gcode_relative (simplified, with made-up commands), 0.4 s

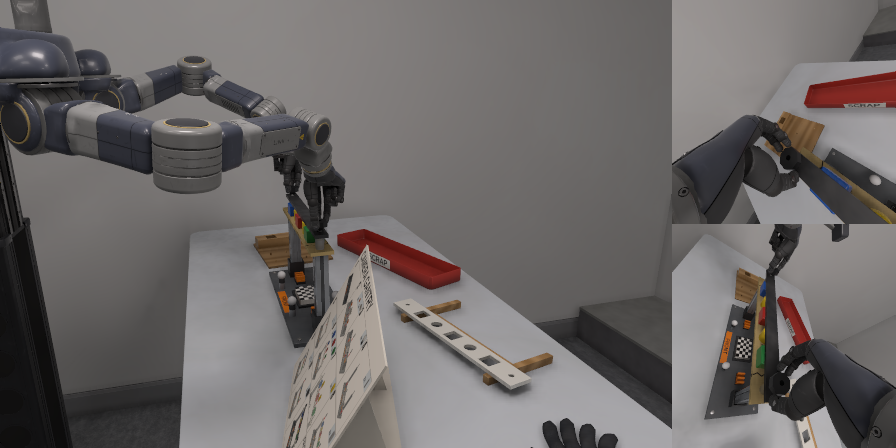R 550 -87 1026, 1 -1 -100, 44 90 0, 37, tips 15 20 125, 24 72 125, 6 73 126, -10 43 56, -22 42 51. L 546 263 1028, -1 2 -100, -45 -89 -1, 37, tips 15 -20 125, 24 -72 126, 6 -73 125, -10 -41 56, -22 -42 51. Base. Camera 333 -1144 1340, 22 93 -29, 97 -24 -2

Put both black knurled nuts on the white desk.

T1 G91 G1 X-1.3 Y0.5 Z-0.4 A-0.4 B0.3 C-31.6 S44.3
T1 M100 (thumb) -0.5 0.9 0.0
T1 M100 (ring) 0.1 -3.0 6.5
T1 M100 (little) 0.7 -3.3 6.1
T2 G91 G1 X0.0 Y0.9 Z-1.1 A-0.4 B0.3 C-31.7 S44.3
T2 M100 (thumb) 0.6 -1.8 0.9
T2 M100 (index) -0.9 2.1 -0.1
T2 M100 (ring) 0.0 0.0 4.0
T2 M100 (little) 0.6 3.2 6.3
